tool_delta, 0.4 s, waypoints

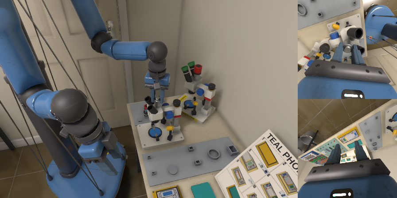R -106 502 310, 32 95 -5, 14 0 99, 44. L 30 561 658, 2 100 -1, -97 2 23, 29. Base. Camera 801, -1 65 76, 100 1 0

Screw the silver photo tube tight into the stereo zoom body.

L500500500501500533471 B500500500
